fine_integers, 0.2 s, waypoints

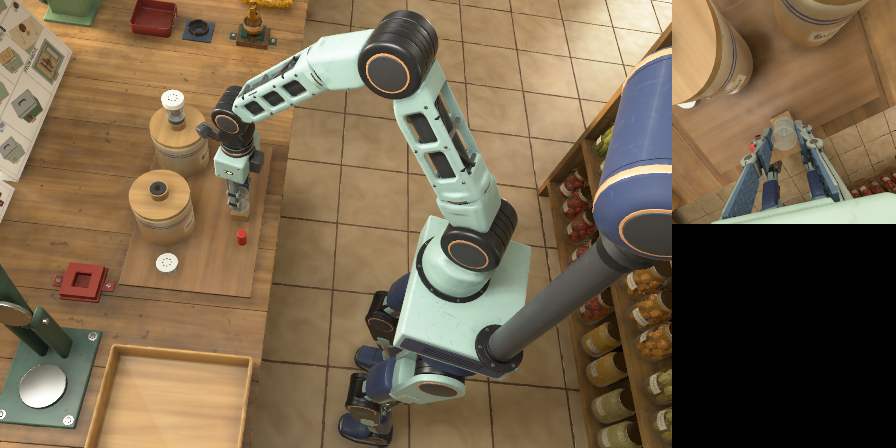R 503 -67 90, 0 -1 -100, 0 -100 1, 37. Base. Camera 235 551 1147, 4 -51 -86, -95 -28 12
50349,-6731,9017,31342,20,-38,3662,0,0,0

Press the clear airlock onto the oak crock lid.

50357,-6712,9028,31415,0,1,2669,-61,0,0
